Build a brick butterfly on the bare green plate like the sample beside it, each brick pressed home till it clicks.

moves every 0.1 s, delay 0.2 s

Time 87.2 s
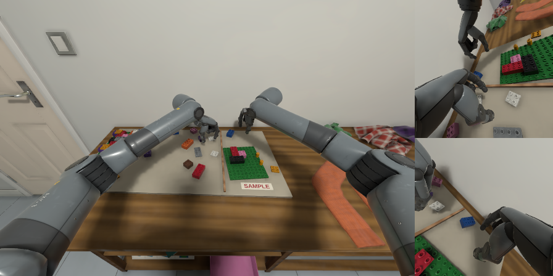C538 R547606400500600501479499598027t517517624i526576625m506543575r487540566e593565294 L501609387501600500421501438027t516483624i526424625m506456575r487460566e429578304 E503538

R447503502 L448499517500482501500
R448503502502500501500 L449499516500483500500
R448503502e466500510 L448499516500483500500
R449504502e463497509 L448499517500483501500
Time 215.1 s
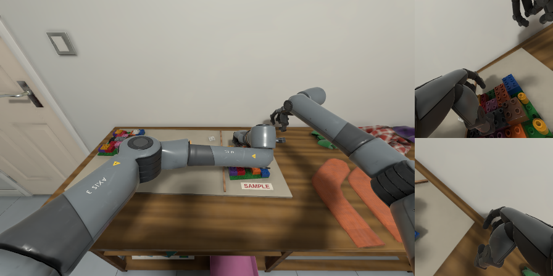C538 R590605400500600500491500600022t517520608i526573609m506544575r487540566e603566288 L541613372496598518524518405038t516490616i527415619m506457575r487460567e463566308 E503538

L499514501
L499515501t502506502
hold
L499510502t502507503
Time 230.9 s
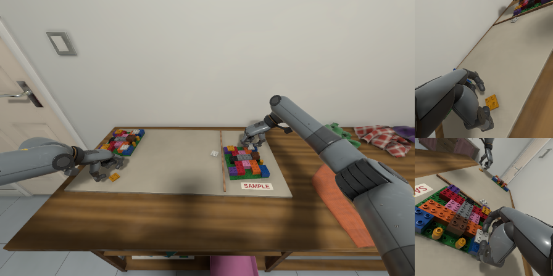C538 R554619380496600499400496509009t517529607i525564609m506544575r487540566e591572295 L406618341500600501456501410022t517480607i526427609m506456575r487460567e379533240 E503538

R501513499
hold
R501510499i500500501
R500507499
R500502499t500497503i500502501
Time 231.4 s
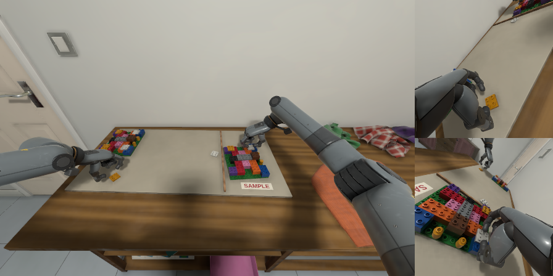C538 R554620380496600500400496509009t517529606i526564608m506544575r487540566e591572295 L406618341500600501456501410022t517480607i526427609m506456575r487460567e379534240 E503538

R500498499t500496503i500503501
R500497500t501495503i500503501
R500497500i500501500
hold
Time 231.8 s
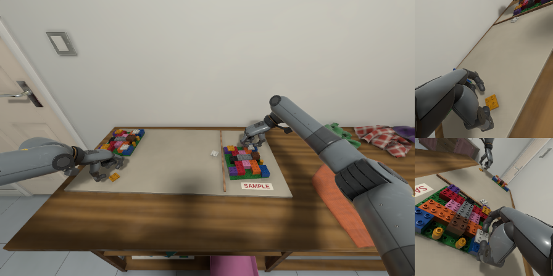C538 R554619380497600499400497509010t517528607i526566609m506544575r487540566e591572294 L406618341500600501456501410022t517480607i526427609m506456575r487460567e379533239 E503538

Rt500501499
Ri500499500
hold
Rt500501499
L500503500
L500507500
L500510500
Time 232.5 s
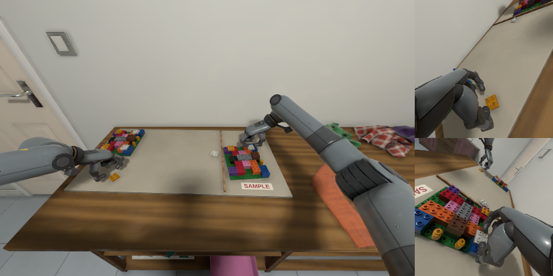C538 R554618380496600499400496509013t518526608i526566609m506544575r487540566e591572294 L405618341500600501456501410022t517480607i526427609m506456575r487460567e379533239 E503538

L500511500
L500511500
L500510500
L500507500
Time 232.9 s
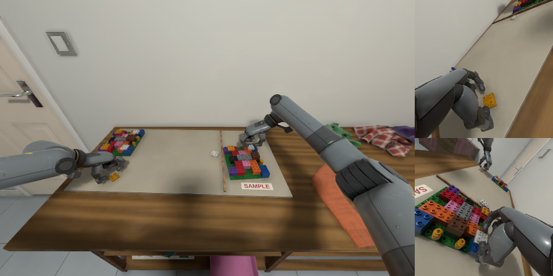C538 R554618380496600499400496509012t518526608i526566609m506544575r487540566e591572294 L405622341500600501456501410022t517480607i526427609m506456575r487460567e379535241 E503538

hold
hold
Lt500497500i500503500
Lt500495500i500505500
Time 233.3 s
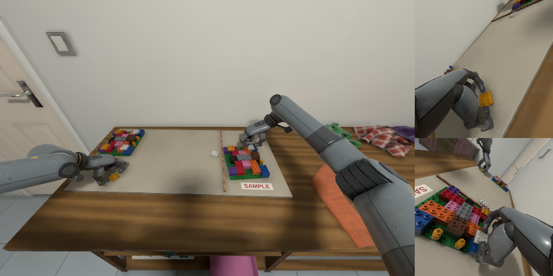C538 R554618380496600499400496509012t518526608i526566609m506544575r487540566e591572294 L405625341500600501456501410022t517480607i526427609m506456575r487460567e378536242 E503538

Li500505500
Li500505500
Li500505500
Li500505500
Lt500501500i500502499m500500499r500500499
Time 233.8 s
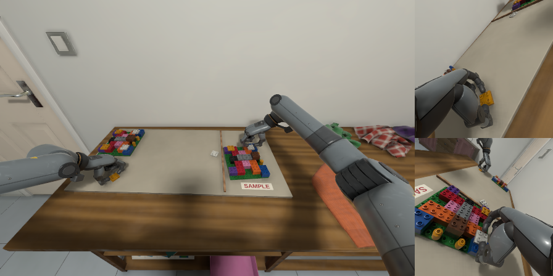C538 R554618380496600499400496509012t518526608i526566609m506544575r487540566e591572294 L405625341500600501456501410014t517475608i526433609m506456575r487460567e378536242 E503538

Lt500498499i500503498m500500497r500500497
hold
Lt500495498i499505498m500500497r500500497
Lm500500497r500500497
Lt500496499m500500497r500500497
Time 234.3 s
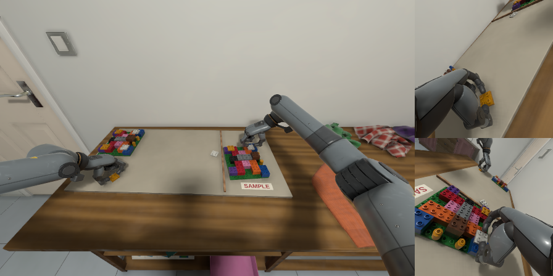C538 R554618380496600499400496509012t518526608i526566609m506544575r487540566e591572294 L405625341500600501456501410014t517476608i526434609m506456573r487460565e378536242 E503538

Lm500500497r500500497
R500499500
R500494500 L500498500m500500497r500499498
R501488500 L501494500
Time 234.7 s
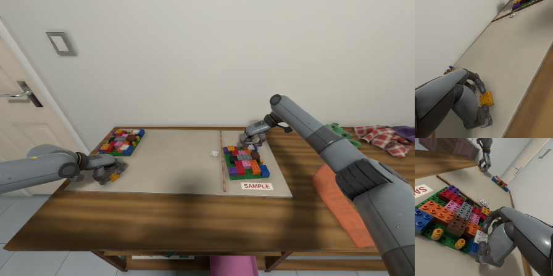C538 R554618380496600499400496509012t518526608i526566609m506544575r487540566e591572294 L405625341500600501456501410014t517475608i526434609m506456569r487460561e378536242 E503538

R504479500 L501487500
R511473499t499497500i500503500 L503479499t501496498m500499498r500499498
R523474498501500499500 L512472500500498500500
R535479497e511484498 L523470501500496500500
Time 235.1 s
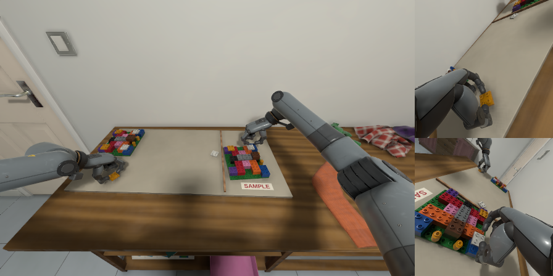C538 R555613380496600499400496509012t518526608i526566609m506544575r487540566e592570294 L406622341500600501456501410014t517475608i526434609m506456567r487459559e379535241 E503538

R543484498500500498500t500499500 L537477502500494500500
R545488498 L547487501500493500500
R540493498500500499500 L553495501500492500500
R533497498500500499500 L554498502500491500500
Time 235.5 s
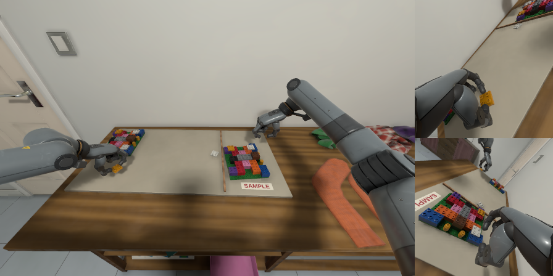C538 R568604379498600500400498509016t517523608i526569609m506544575r487540566e596564293 L415610342500600501461501408014t517475608i526434609m506455565r487458558e379532239 E503538

R522503499 L555500503500491499500
R511508500500500499500 L555500503500491499500e502520538
R504508500 L555500502500491500500e506521543
R501505500 L556499502501491500500e510524547
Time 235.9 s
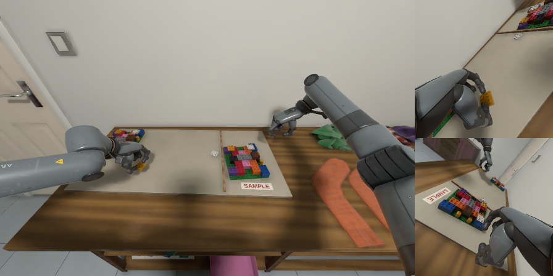C538 R582602378499600500400499509017t517523608i526569609m506544575r487540566e596561293 L436609342499600501471501404014t517475608i526434609m506455565r487458558e378539249 E503538

L556500502500491500500e518526552
L555500502500491500500e525526553
L556500501500491500500e532523553
L556500502500491500500e539520551
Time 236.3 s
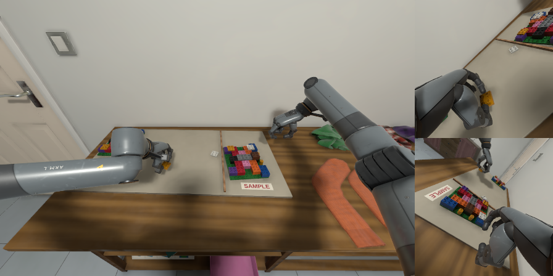C538 R584605378500600500400500509017t517523608i526569609m506544575r487540566e596562293 L463609343500600501487501401014t517475608i526434609m506455565r487458558e383549269 E503538

Re500499501 L556500502501492500500e546517546
L556500501500492500500e551515543
L555499501500491500500e554511537
L555501501500491500500e556509531
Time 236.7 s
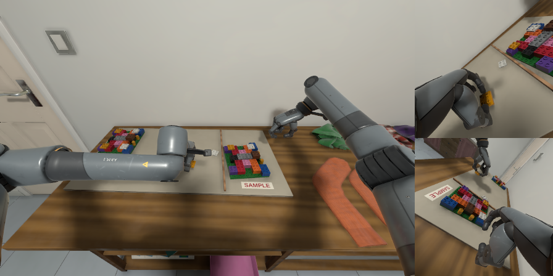C538 R584604378500600500400500509017t517523608i526569609m506544575r487540566e596561293 L485608344500600501499501400014t517475608i526434609m506455565r487458558e400557292 E503538

L556500502500491500500e560506526
L554501502500492500500e558505519
L550504501501493499500e553505512
L543507500501494499500e547504507
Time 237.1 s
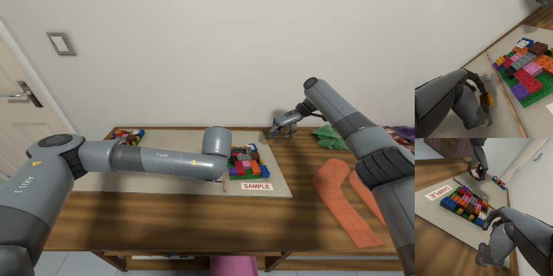C538 R584605378500600500400500509017t517523608i526569609m506544575r487540566e596562293 L512609345499600500514500401014t517475608i526434609m506455565r487458558e425562306 E503538

L527511500501496500500
L513513500500498500500
L503510501
L500506500
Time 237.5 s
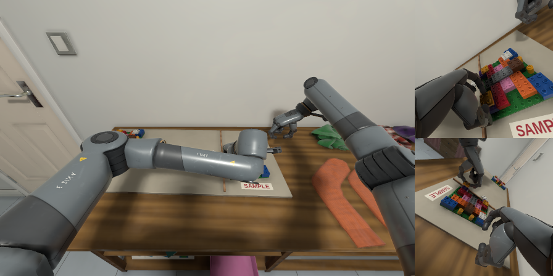C538 R584605378500600500400500509017t517523608i526569609m506544575r487540566e595562293 L530612346499600501523501403014t517475608i526434609m506455565r487458558e444564310 E503538

R500500499
L500501499
hold
hold
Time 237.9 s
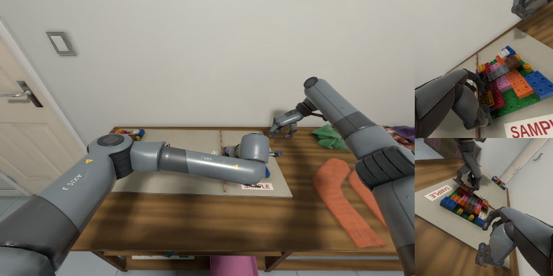C538 R584605378500600500400500509017t517523608i526569609m506544575r487540566e596562293 L531615346500600500524500403014t517475608i526434609m506455565r487458558e446565309 E503538

L500500500
hold
L500500500
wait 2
L500501500500500499500
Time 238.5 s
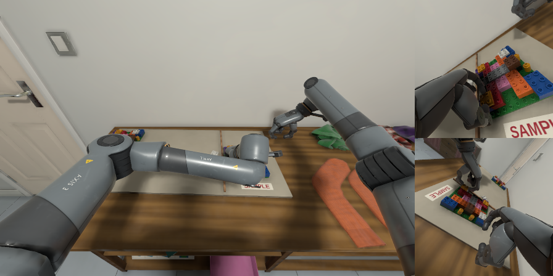C538 R584605378500600500400500509017t517523608i526569609m506544575r487540566e596562293 L531615346500600500524500403014t517475608i526434609m506455565r487458558e446565309 E503538

L500502500500500498500
L500503500
L500503500
L500503500
L500502500
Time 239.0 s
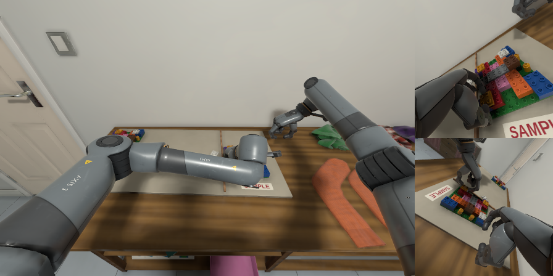C538 R584605378500600500400500509017t517523608i526569609m506544575r487540566e596562293 L531616346502600500524500403014t517475608i526434609m506455565r487458558e445566309 E503538

L500502500
L500502500
hold
hold
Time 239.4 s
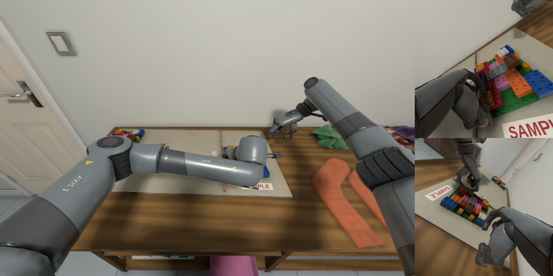C538 R584605378500600500400500509017t517523608i526569609m506544575r487540566e596562293 L531617346502600500524500403014t517475608i526434609m506455565r487458558e445567309 E503538

hold
L500504500t501493497i499508497r500500501
L500507500t502489496i499511496
L500509500i499512495r500499500
L501511499t502489496m500500499r500499499
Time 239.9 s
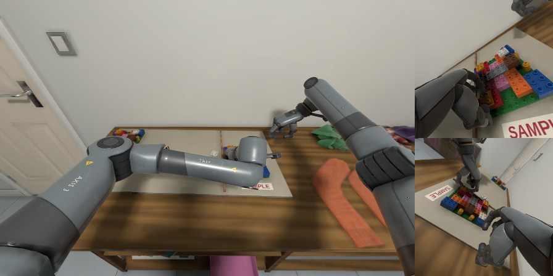C538 R584605378500600500400500509017t517523608i526569609m506544575r487540566e596562293 L531618346502600501524500403014t517475608i526434609m506455565r487458558e445567309 E503538

L501512499
L500514499r500500499
L500514499
hold
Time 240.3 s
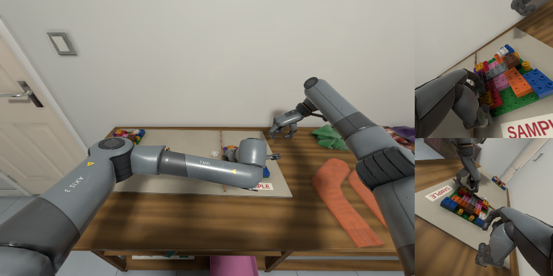C538 R584604378500600500400500509017t517523608i526569609m506544575r487540566e596562294 L531619347502600502524501403014t517475608i526434609m506455564r486457557e446568310 E503538

L500510500
L500506500
L500504500
L500502500
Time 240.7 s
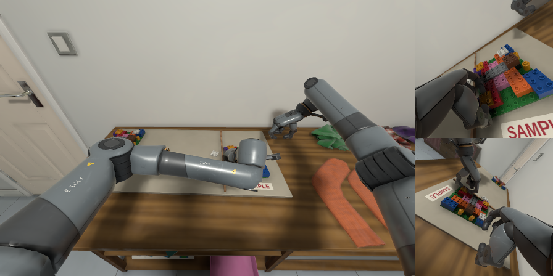C538 R584605378500600500400500509017t517523608i526569609m506544575r487540566e596562294 L531619346502600502524501403014t517475607i526434609m506455564r486457557e445568310 E503538

L500501500
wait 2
L500501500t501494498i500506498
L500500500t500500499i500501500
Lt500501500i500499500
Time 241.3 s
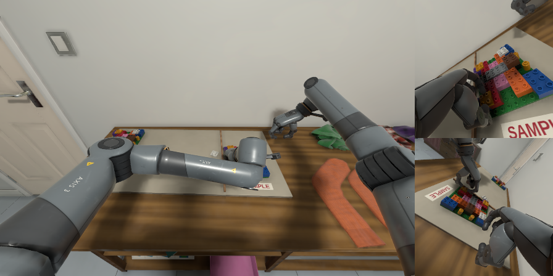C538 R584605378500600500400500509017t517523608i526569609m506544575r487540566e596562293 L531618346502600501524500403014t517475608i526434609m506455564r486457557e445568309 E503538

Lt500502500i500498500
L500499500t500503500i500497500
Lt500502500i500497500
Li500497500m500500502r500501502
Lm500500506r500501505
Lr500502507
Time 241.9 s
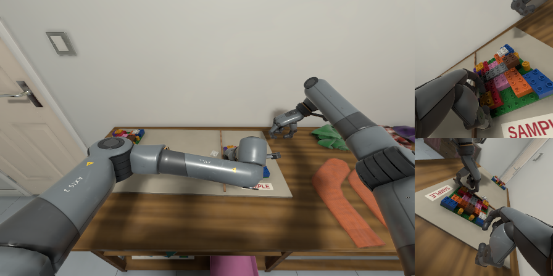C538 R584605378500600500400500509017t517523608i526569609m506544575r487540566e596562293 L531618346502600500524500403019t517478608i526431609m506455564r486457557e445567309 E503538

Lm500500506r500502506
L500499500t501499500m500501505r500501505
L500494500m500501504e500494501
L499488500
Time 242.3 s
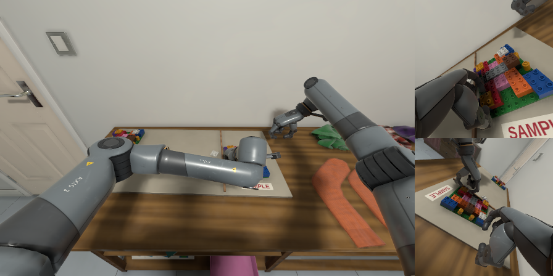C538 R584605378500600500400500509017t517523608i526569609m506544575r487540566e596562293 L531618346502600500524500403019t517478608i526430609m506456571r487460564e445567309 E503538

L497481504500502500500m500500502r500500501
L492478511500505500500t500503500i500498500m500500501
L485484520500510500500
L480492528500514500500
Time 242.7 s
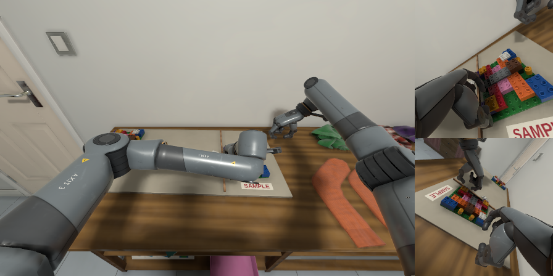C538 R584605378500600500400500509017t517523608i526569609m506544575r487540566e596562293 L530612347502600500522500402018t518477608i526430609m506456575r487460566e444564309 E503538

L476498532500516500500
L475500534500517500500e470494494
L475503533501517500500e474495494
L476505533501516500500
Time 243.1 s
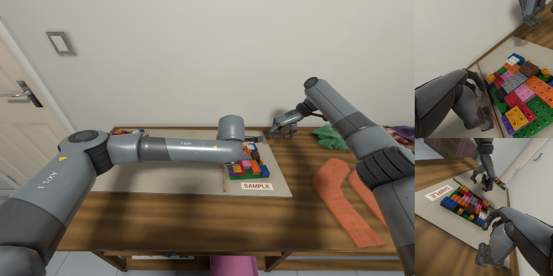C538 R584605378500600500400500509017t517523608i526569609m506544575r487540566e596562293 L521608360501600500500500400022t517480608i526428609m506456575r487460567e434562308 E503538

R500500500 L479511529500514500500
L483515523500511500500
L490516513501506500500
L495514505501502500500
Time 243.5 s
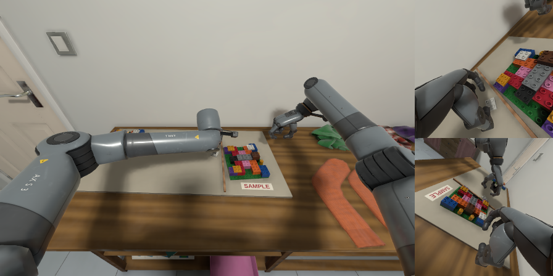C538 R584605378500600500400500509017t517523608i526569609m506544575r487540566e596562293 L511612373500600500478500403022t517480608i526428609m506456575r487460567e425561306 E503538

L499509501
L500505500500500500500
hold
L500501500
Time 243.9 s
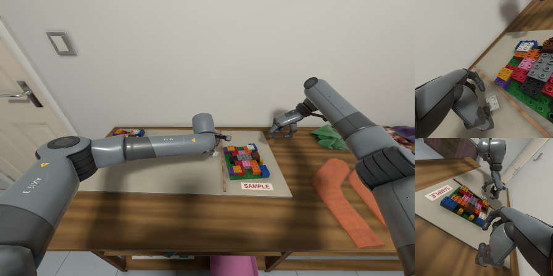C538 R584605378500600500400500509017t517523608i526569609m506544575r487540566e596562293 L509617376500600501474501403022t517480608i526428609m506456575r487460567e423564305 E503538

hold
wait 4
L500505499
L500510499
L500512499
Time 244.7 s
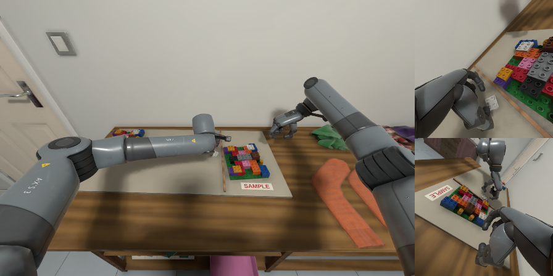C538 R584605378500600500400500509017t517523608i526569609m506544575r487540566e596562293 L509618376500600501474501403022t517480608i526428609m506456575r487460567e423564305 E503538

L500512500
L500511500
L500508500
L500504500
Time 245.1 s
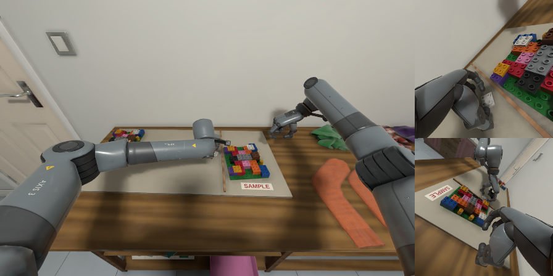C538 R584605378500600500400500509017t517523608i526569609m506544575r487540566e596562293 L509623375500600501474501403022t517480608i526428609m506456575r487460567e424567305 E503538

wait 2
Lt500497500i500503500
Lt500495500i500505500
Li500505500
Li500505500
